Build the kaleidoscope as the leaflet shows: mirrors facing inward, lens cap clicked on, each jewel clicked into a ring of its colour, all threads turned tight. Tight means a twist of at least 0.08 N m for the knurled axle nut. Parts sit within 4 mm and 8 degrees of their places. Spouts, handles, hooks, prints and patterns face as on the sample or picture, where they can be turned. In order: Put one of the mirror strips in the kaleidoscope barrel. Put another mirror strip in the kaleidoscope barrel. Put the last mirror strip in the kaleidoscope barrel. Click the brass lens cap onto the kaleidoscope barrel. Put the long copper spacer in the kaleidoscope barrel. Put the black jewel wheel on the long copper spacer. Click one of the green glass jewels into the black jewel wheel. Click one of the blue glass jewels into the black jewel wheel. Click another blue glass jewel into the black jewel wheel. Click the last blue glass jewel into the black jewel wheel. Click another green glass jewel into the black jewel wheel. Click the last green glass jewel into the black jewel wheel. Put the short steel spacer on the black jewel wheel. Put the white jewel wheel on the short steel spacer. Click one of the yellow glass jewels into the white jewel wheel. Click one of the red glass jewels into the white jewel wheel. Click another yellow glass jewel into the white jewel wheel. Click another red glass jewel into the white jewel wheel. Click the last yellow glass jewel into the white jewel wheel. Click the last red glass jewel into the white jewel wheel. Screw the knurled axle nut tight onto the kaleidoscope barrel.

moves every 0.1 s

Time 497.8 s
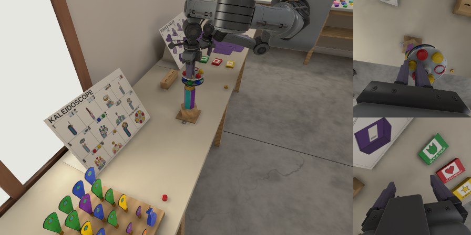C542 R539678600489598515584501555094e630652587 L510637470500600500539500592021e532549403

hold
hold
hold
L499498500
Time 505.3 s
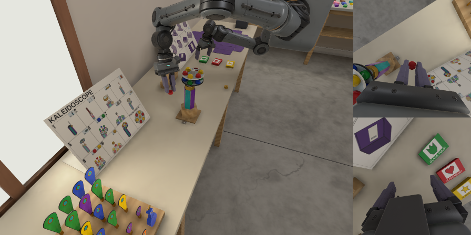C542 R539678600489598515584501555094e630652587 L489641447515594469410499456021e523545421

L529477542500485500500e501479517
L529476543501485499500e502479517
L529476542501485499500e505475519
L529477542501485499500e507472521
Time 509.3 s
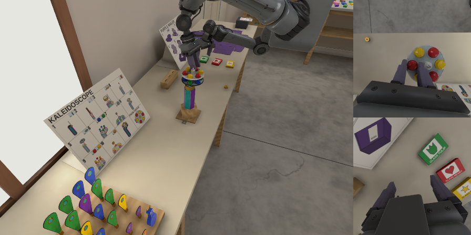C542 R539678600489598515584501555094e630652587 L518637487528594480443500418030e521536439

hold
L501496501
L504488503500501500500
L512483510501504501512
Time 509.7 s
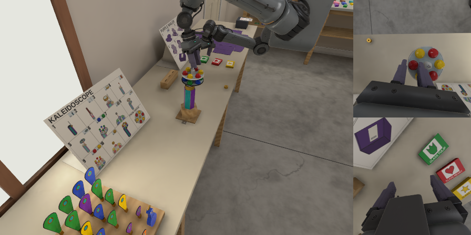C542 R539678600489598515584501555094e630652587 L519633488528594480442500418030e522534439

L524483520502508503500e506485508
L534489528503511504500e504487515
L538499532504514504500e501493522
L536513531504514504500e496502528
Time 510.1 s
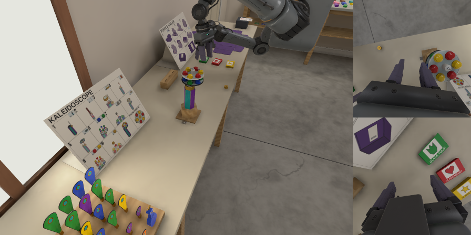C542 R539678600489598515584501555094e630652587 L532630499519596481430500429042e523529445

L531528528504514504500e492511532
L528538525505513503500e491518536
L526542523505513502500e491522537
L525543522505513502500e493525539
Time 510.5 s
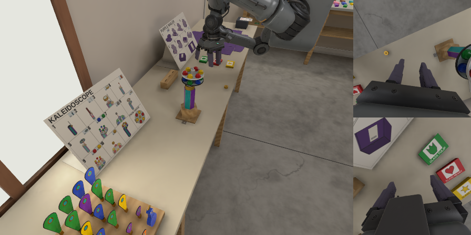C542 R539678600489598515584501555094e630652587 L545645510511598483417500444042e520536461

L525543522505513503500e495529540
L525542522505512503500e498530540
L525543523506512502500e502530540
L525543523506512502500
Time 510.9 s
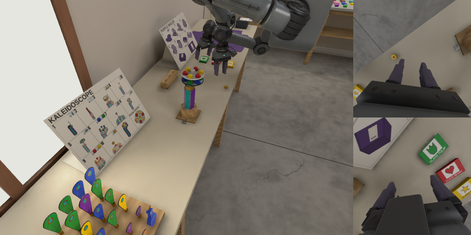C542 R539678600489598515584501555094e630652587 L558667521504599491407500464042e519549480

L525542522505513502500e505540535
L525541521505513502500e505547528
L524540521505512501500e508543525
L521534518505510501500e510532522
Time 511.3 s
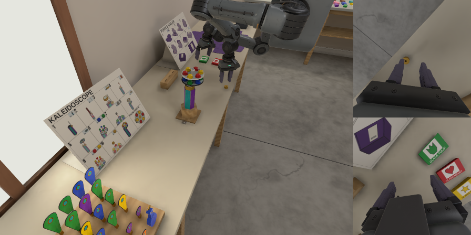C542 R539678600489598515584501555094e630652587 L569685531501600497402500482042e523568494

L515524513504507501500e507524513
L508513507502504500500e503517504
L502505503
L500501500
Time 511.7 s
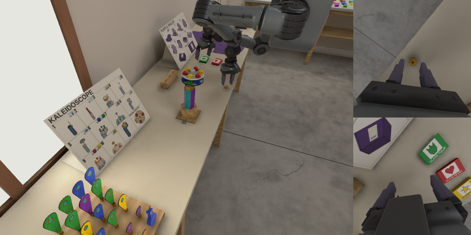C542 R539678600489598515584501555094e630653587 L572690534500600500401500487042e525576498

hold
L500500500
L500505500
L499513499
L499516499
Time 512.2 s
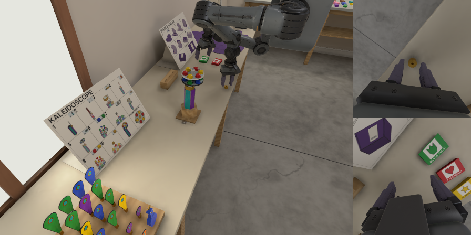C542 R539678600489598515584501555094e630652587 L571693533500600500401500487042e525578498

L500513499e500514497
L499508500e500511497
L500504500e500505499
Le500501500
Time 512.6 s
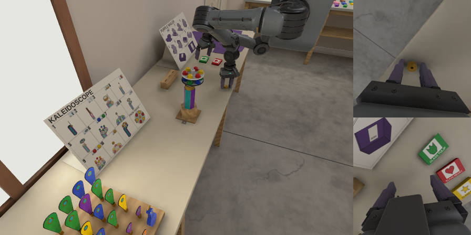C542 R539678600489598515584501555094e630652587 L571697533500600500401500487042e525582497

L500500500500500500460
hold
hold
hold
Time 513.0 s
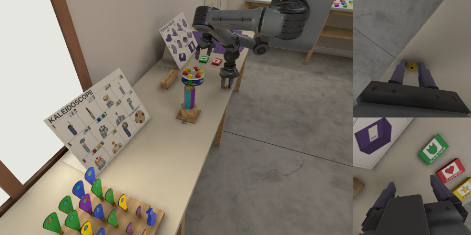C542 R539678600489598515584501555094e630652587 L571697533500600500401500487029e525582497

hold
hold
L500498500
L500490499
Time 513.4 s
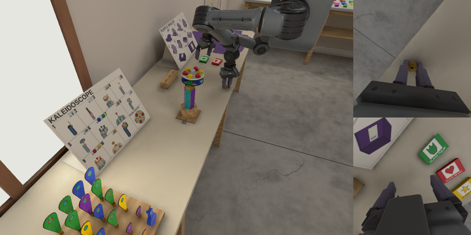C542 R539678600489598515584501555094e630652587 L571696533500600500401500487024e525582497

L499480499
L496468497500499500500
L493457493500497500500
Re501500500 L487453487500493500500e489463479
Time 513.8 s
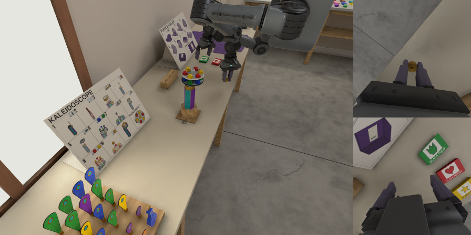C542 R539678600489598515584501555094e630652587 L569680531500600501401500484024e522573493

L482454482499491500500
L478455479499489500500
L476457477500488500500
L474460475500488500500e492468451
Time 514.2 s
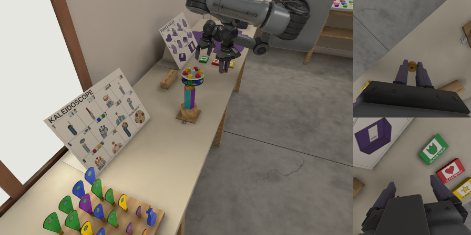C542 R539678600489598515584501555094e630652587 L559661521500600500406500467024e517557476

L472463473500488500500e497469449
L470465472499488500500
L469468471499488500500
L468470469500488500500
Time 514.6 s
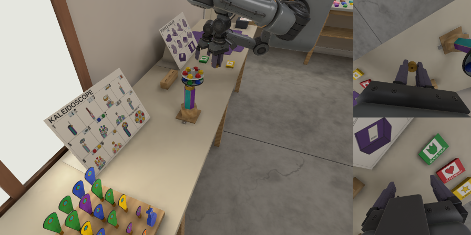C542 R539678600489598515584501555094e630653587 L545645509500600500413500450024e516545452

L467472467500488500500
L466474467499488500500e514489447
L465475468499488500500e516491451
L465474468500488500500e519493454
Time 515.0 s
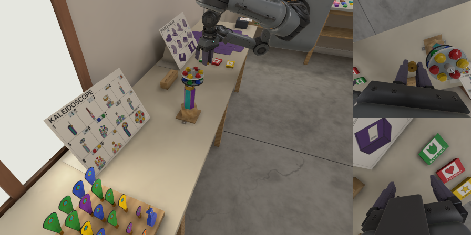C542 R539678600489598515584501555094e630653587 L532635496500600500423500437024e522541428

L466475467500488500500e521491460
L467475468499489500500e521489468
L470477471499490500500e517495475
L477486478500492501500e512499483
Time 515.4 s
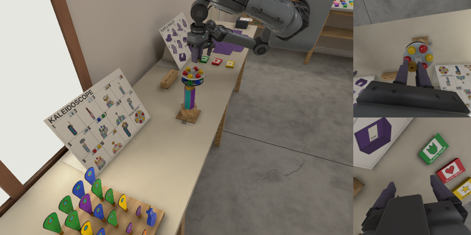C542 R539678600489598515584501555094e630653587 L516623481500600500436501423024e531538412

L486495486500495501500e506501491
L494501494
L498503499
hold
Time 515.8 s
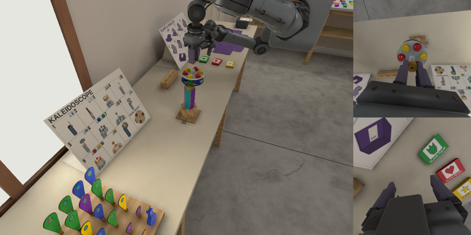C542 R539678600489598515584501555094e630652587 L514624478500600500438500421024e532539409

hold
hold
L500506500
L501512500
L501514500
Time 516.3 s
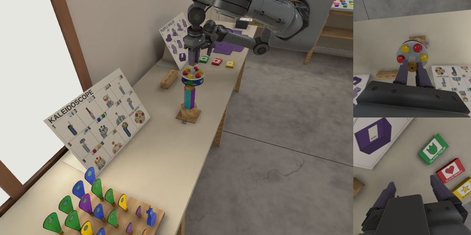C542 R539678600489598515584501555094e630652587 L514626478500600500438500421024e532540409

L501512499
L501510499
L500508500
hold
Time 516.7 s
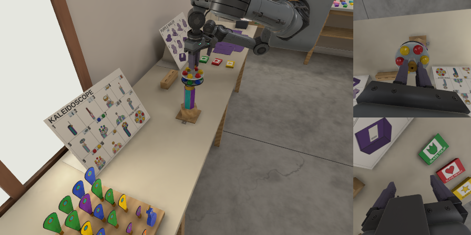C542 R539678600489598515584501555094e630652587 L514630478500600500438500421024e531542409

hold
L501496499
L501488499
L500483500
L499485501
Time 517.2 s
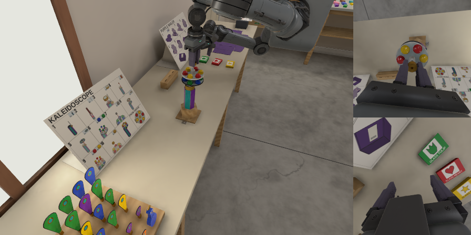C542 R539678600489598515584501555094e630652587 L514626478500600500438500421024e532540409

L500491501
hold
hold
hold
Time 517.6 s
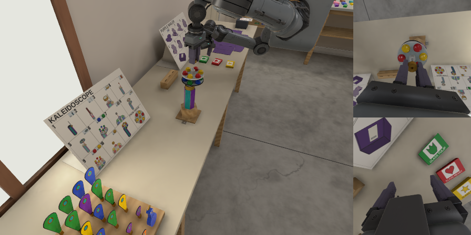C542 R539678600489598515584501555094e630652587 L514624478500600500438500421024e532539409

L499506500
L498512500e498501503
L499514500
L499512500
